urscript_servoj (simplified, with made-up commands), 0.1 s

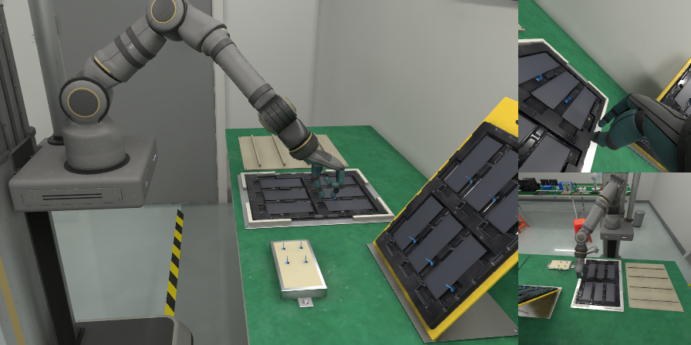R joints -6 43 -34 95 85 25 -78, 587 -153 56, 6 -1 -100, 99 -14 6, 4, tips 13 27 105, 13 51 105, 5 37 62. Torso joints 524. Base. Camera 347 -988 497, 9 90 -42, 100 -10 1
servoj([-0.1048, 0.7549, -0.5881, 1.6668, 1.4809, 0.4313, -1.3595])
rq_move(241)
set_thumb([0.013, 0.027, 0.105])
set_index([0.013, 0.051, 0.105])
set_middle([0.005, 0.037, 0.062])
set_torso([0.524])
set_base([0.000, 0.000, 0.0000])

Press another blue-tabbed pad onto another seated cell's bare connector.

servoj([0.0518, 0.7304, -0.5896, 1.7086, 1.5303, 0.5305, -1.5446])
set_thumb([0.012, 0.027, 0.105])
set_index([0.013, 0.052, 0.105])
